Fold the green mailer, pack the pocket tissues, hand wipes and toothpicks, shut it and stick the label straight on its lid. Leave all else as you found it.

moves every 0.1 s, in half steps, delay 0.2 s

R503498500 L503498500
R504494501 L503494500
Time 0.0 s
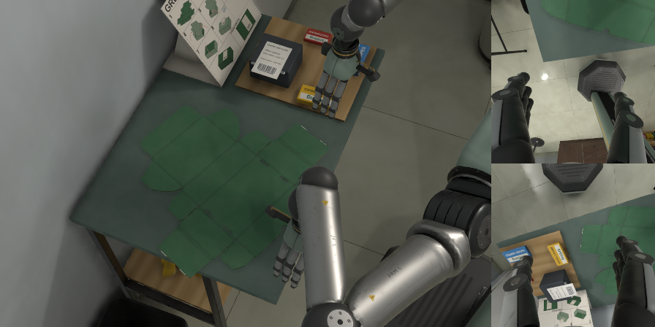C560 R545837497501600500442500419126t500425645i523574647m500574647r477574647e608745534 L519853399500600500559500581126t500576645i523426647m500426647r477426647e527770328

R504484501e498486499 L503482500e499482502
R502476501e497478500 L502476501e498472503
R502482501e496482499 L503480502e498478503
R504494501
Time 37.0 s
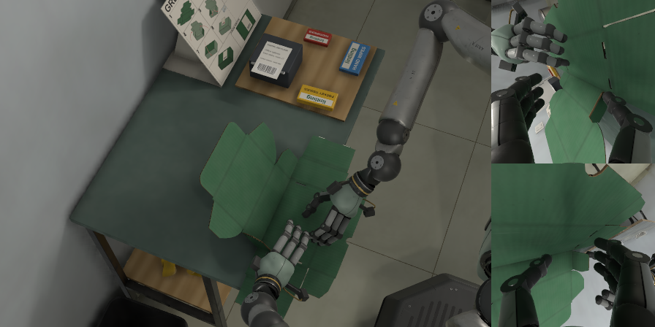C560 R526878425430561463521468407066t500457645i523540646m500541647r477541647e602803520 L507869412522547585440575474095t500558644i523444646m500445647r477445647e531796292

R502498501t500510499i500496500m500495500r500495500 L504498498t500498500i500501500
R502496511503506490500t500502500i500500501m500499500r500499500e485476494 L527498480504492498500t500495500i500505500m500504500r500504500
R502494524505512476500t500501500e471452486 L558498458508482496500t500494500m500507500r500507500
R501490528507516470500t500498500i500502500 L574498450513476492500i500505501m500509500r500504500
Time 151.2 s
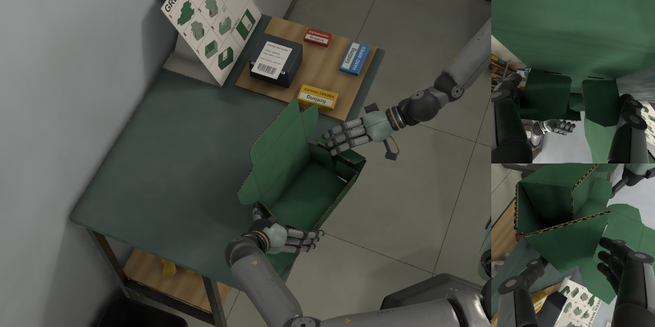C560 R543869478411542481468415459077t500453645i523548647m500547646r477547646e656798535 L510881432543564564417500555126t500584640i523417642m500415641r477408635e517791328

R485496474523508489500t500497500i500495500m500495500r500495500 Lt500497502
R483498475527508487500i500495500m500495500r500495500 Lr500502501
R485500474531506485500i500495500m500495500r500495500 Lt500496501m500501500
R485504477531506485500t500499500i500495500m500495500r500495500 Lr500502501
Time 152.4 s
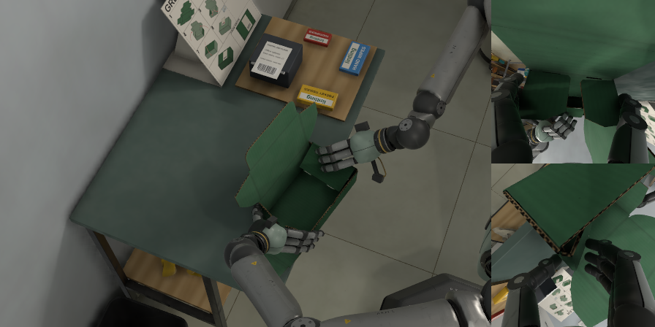C560 R537870470419558509451441435031t500475642i523526645m500524645r477524645e632801533 L510881431543564564417500555126t500581641i523420643m500417641r477409635e517791328

Rt500499502i500497501m500498502r500499502 Lt500496502r500504502
Rt500498502i500501501m500501501r500501501 Lt500497502i500501501m500504503
Rt500497501i500503501m500502501r500503501 Lt500499501i500500501m500502502r500500501
Rt500497501i500503501m500503501r500503501 Lt500501500m500501501r500499500
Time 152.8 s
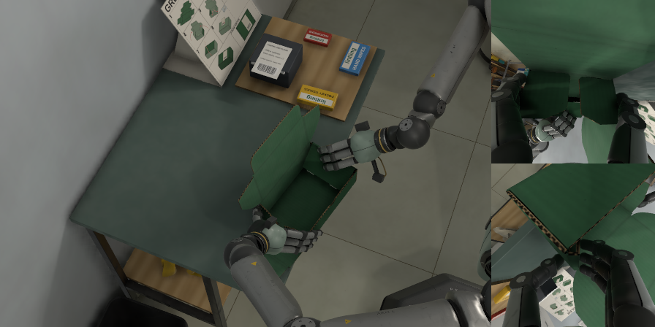C560 R537870470419558509451441435023t500476643i523518645m500517645r477517645e632801533 L509881431543564564417500555126t500578643i523423644m500419641r477412637e517791328

Rt500497501m500503501r500503501 Li500499500
Lt500502499i500498499
Rt500499500m500502500 Lm500501501r500499500
Rt500499500i500501500r500501500
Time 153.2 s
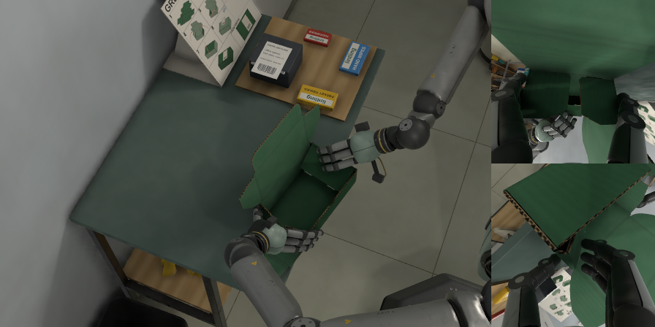C560 R537870469419558508451441436031t500471645i523521646m500520646r477520646e632801533 L510881431543564564417500555126t500580642i523422644m500418642r477411637e517791328

Lt500501500
Rr500501500 Lm500501501
hold
Li500499500m500501500
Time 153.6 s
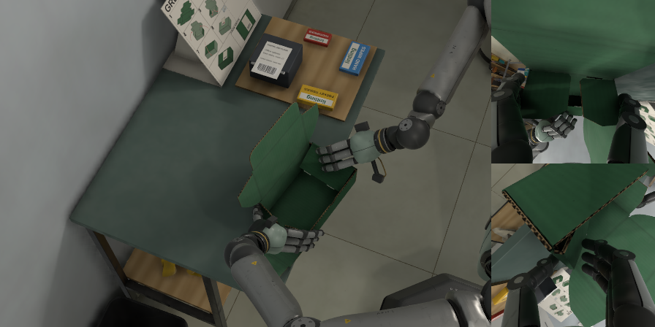C560 R537870469419558508451441436035t500469645i523522646m500521646r477521646e632801533 L510881432543564564417501555126t500582641i523421643m500417642r477409636e517791328

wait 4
Rm500501500
Rt500502500m500500501
R504502501499502504500t500503499i500499500m500499500r500499500
R507506508498504509500
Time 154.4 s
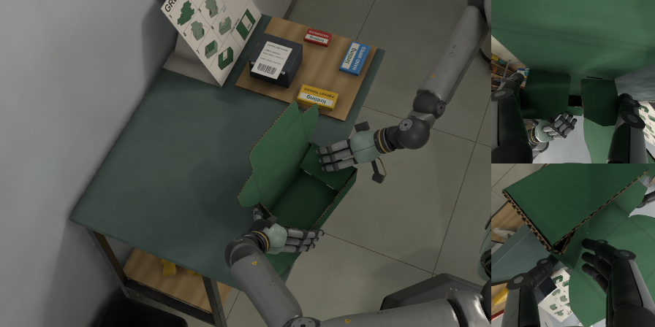C560 R537870469419558508451441436036t500468645i523522646m500521646r477521646e632801533 L510881432543564564417500555126t500582641i523419643m500418641r477409636e517791328

R508508509499504512500i500498500 Lt500499500
R508506506500504510500t500503500
R506506502504506508500m500499500e493538490
R504508501505506506500t500503500r500499500
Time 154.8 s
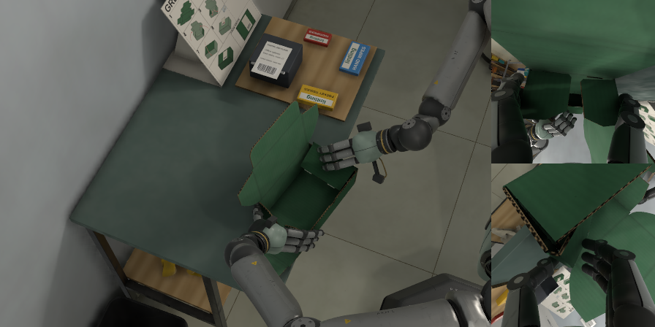C560 R538871471416554509453438437034t500470644i523522646m500521646r477520646e633805533 L510881432543564564417500555126t500583641i523419643m500418641r477409636e517791328

R504510501504506505500i500498500
R505508504t500503500m500499500
R505508504506504502500t500503499i500497499m500498500r500499500
R505508504i500496499r500499500
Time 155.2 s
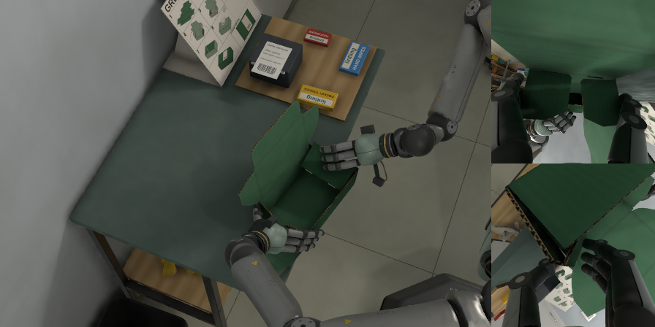C560 R539872471414550514453437438030t500472644i523523647m500520646r477520646e631812530 L510881432543564564417501555126t500582641i523419643m500418641r477409636e517791328

R504506501504502501500t500504499i500493499m500497500r500496500
hold
Rt500503500m500497500
R503498500500500500500t500503500i500494499m500497500r500498500
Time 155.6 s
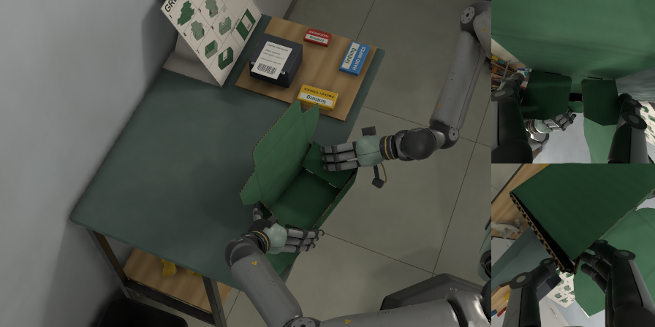C560 R539874472414548517453438437026t500475644i523522647m500518646r477518646e630815529 L510881432543564564417500555126t500582641i523419643m500418642r477409636e517791328

Rt500503500i500494499m500497499r500498500
Rt500503500i500494499m500496499r500498500
R502500497t500504499r500498499
Ri500494498
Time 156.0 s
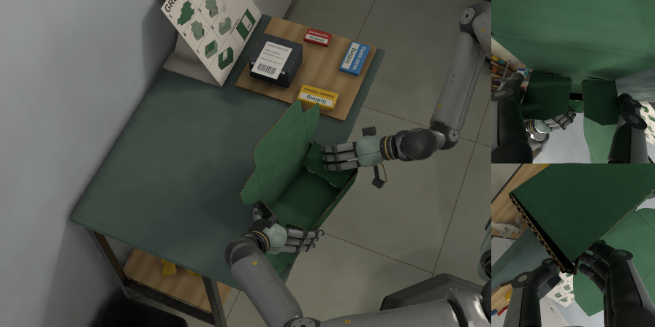C560 R539874472414548517453438437022t500477644i523520647m500516647r477515646e630815529 L510881432543564564417500555126t500582641i523419643m500418642r477409636e517791328

Rt500504499r500498500
R502498497503500500500t500505499i500495499m500496499r500498500
R502498497512500491500t500509497i500493498m500494498r500496499
R501500496520500483500t500510497
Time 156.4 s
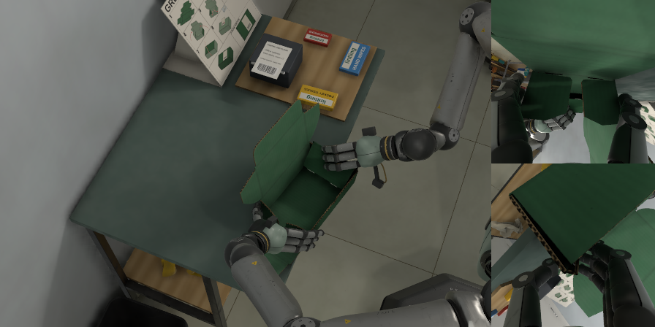C560 R539874472414548517453438437020t500478644i523518647m500515646r477513645e629815529 L510881432543564564417500555126t500582641i523419643m500418642r477409636e517791328

R501498496524500481500t500510497i500493498m500493498r500495499
R501496496524500481500i500495499r500495499
R502496494523500482500r500494498
R504496495522500484500t500508497m500494498r500494498e417462478
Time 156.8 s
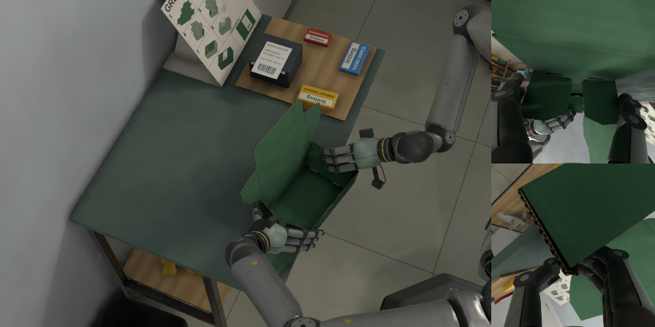C560 R539874472419554523447452430014t500481643i523514646m500513646r477512645e624815527 L510881432543564564417500555126t500582641i523419643m500418642r477409636e517791328

R504496495514500491500i500497500m500495499
Rt500508498r500495499
R507498498
Rt500509497i500497499m500495499
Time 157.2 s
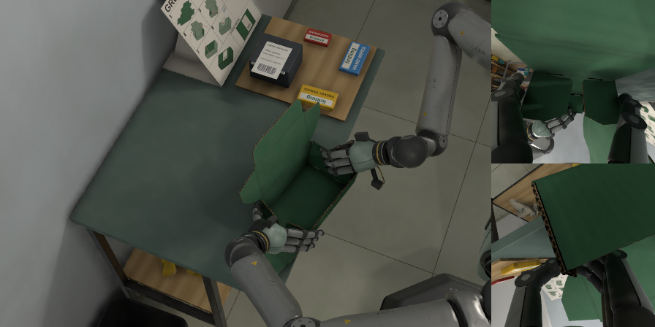C560 R539874472425558531444469424010t500483643i523512646m500511645r477509645e610809524 L509881432543564564417500555126t500582641i523419643m500418642r477409636e517791328

Rr500494498
Rt500509497i500497499m500494498r500493498
hold
R506498495
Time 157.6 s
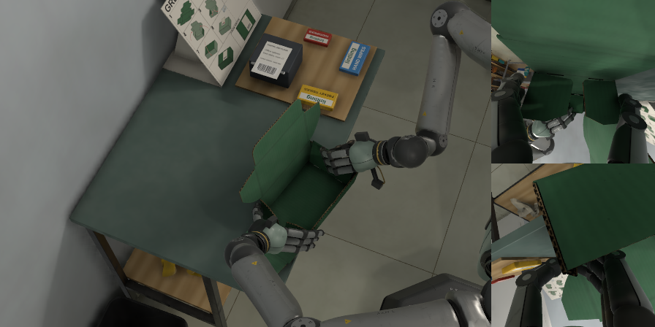C560 R539874472425558532443469424009t500483643i523511646m500510646r477510646e610808523 L510881432543564564417500555126t500582641i523419643m500418642r477409636e517791328

hold
hold
R505500496
Lr500501500
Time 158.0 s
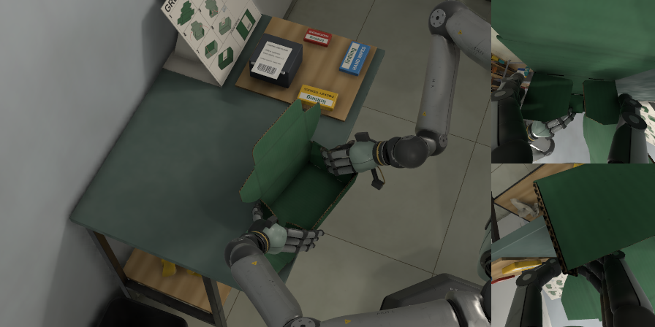C560 R539874472425558532443469424009t500483644i523510646m500510646r477509646e609807523 L510881432543564564417500555126t500582641i523419643m500418642r477409636e517791328

R505498496504500498500t500517492i500494498m500491496r500489495
R505498496510500493500t500525487i500490496m500486494r500485493
R505498496513502489500r500484493 L503498500
R505498496514502488500i500494498m500487495r500482492e496512495 Lt500503499i500497498m500499500r500506505
R504498498513500489500 L504498501t500504498
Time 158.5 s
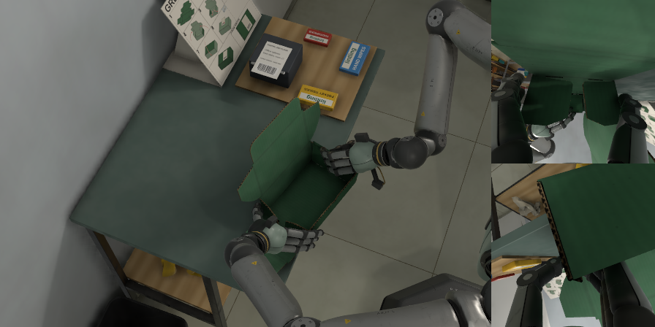C560 R539874472427559534443473422005t500486643i523506645m500508645r477509646e607805522 L510881432543564564417500555126t500582641i523419643m500418642r477410636e517791328

R506500499512500491500e502516497 L505498504m500499499
R506498499509502494500t500522488 Lr500503502
L503498502t500501499r500502501
R502498497501500498500 Lt500500499
